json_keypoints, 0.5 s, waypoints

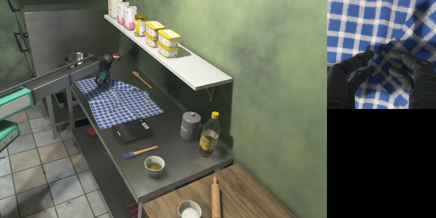R 273 925 22, -28 16 -95, 51 86 0, 26, tips 18 -21 146, 18 21 146, -18 22 146, -18 -22 146. Camera 1059 -688 1039, -15 81 -56, 97 24 9
{"arm": {"points": [307.1, 905.0, 135.0, 261.5, 904.9, 21.6, 285.0, 944.4, 21.4], "thumb": [18.3, -20.6, 146.4], "index": [18.4, 21.4, 146.3], "middle": [-18.4, 21.6, 146.2], "ring": [-18.4, -22.3, 146.5]}}

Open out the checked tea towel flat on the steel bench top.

{"arm": {"points": [309.1, 909.2, 134.3, 265.1, 912.8, 21.1, 284.5, 945.3, 20.9], "thumb": [18.3, -17.3, 145.6], "index": [18.4, 16.8, 145.5], "middle": [-18.4, 17.2, 145.2], "ring": [-18.4, -17.6, 145.6]}}
